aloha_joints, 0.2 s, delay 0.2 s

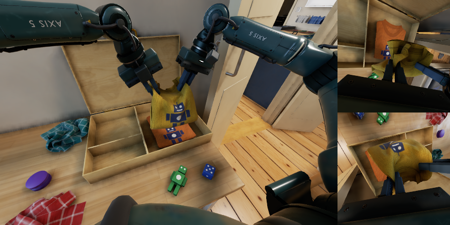R joints 103 53 -83 96 -66 88 -136, 475 -196 963, 4 39 -92, -4 92 39, 8. L joints 118 9 -103 81 -58 64 71, 472 -95 966, 10 -39 -92, 4 -92 39, 7. Torso joints 245. Base. Head -18 40. Camera 110 -26 1183, 73 -24 -64, -31 -95 0
[2.064, 0.155, -1.799, 1.415, -1.006, 1.110, 1.237, 0.07, 1.794, 0.922, -1.450, 1.667, -1.152, 1.534, -2.365, 0.07, 0.245, 0.000, 0.000, 0.000, -0.315, 0.698]

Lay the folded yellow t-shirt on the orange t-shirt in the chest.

[2.020, 0.149, -1.837, 1.454, -1.052, 1.039, 1.264, 0.05, 1.727, 0.955, -1.465, 1.712, -1.193, 1.472, -2.386, 0.04, 0.245, 0.000, 0.000, 0.000, -0.314, 0.698]
